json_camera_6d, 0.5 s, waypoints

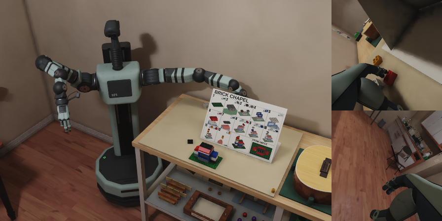R -505 83 1819, 2 82 58, 21 56 -80, 46, tips 13 10 104, 20 68 106, 5 69 106, -8 34 55. L 525 85 2116, 6 83 56, -79 -30 54, 81, tips 12 11 103, 20 -89 104, 5 -90 105, -8 -34 56. Base. Camera 1335, -2 -81 -58
{"right": {"position": [-0.505, 0.083, 1.819], "rotation": [0.977, -0.135, 0.162, 0.211, 0.562, -0.800], "gripper": 0.046, "thumb": [0.013, 0.010, 0.104], "index": [0.020, 0.068, 0.106], "middle": [0.005, 0.069, 0.106], "ring": [-0.008, 0.034, 0.055]}, "left": {"position": [0.525, 0.085, 2.116], "rotation": [-0.615, 0.471, -0.632, -0.786, -0.304, 0.538], "gripper": 0.081, "thumb": [0.012, 0.011, 0.103], "index": [0.020, -0.089, 0.104], "middle": [0.005, -0.090, 0.105], "ring": [-0.008, -0.034, 0.056]}, "base": [0.000, 0.000, 0.000]}

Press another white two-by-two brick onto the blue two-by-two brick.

{"right": {"position": [-0.505, 0.083, 1.819], "rotation": [0.977, -0.136, 0.162, 0.211, 0.562, -0.800], "gripper": 0.046, "thumb": [0.013, 0.010, 0.104], "index": [0.020, 0.068, 0.106], "middle": [0.005, 0.069, 0.106], "ring": [-0.008, 0.034, 0.056]}, "left": {"position": [0.525, 0.085, 2.116], "rotation": [-0.615, 0.471, -0.632, -0.786, -0.305, 0.538], "gripper": 0.081, "thumb": [0.012, 0.010, 0.103], "index": [0.020, -0.089, 0.104], "middle": [0.005, -0.089, 0.105], "ring": [-0.008, -0.034, 0.055]}, "base": [-0.013, -0.017, 0.000]}
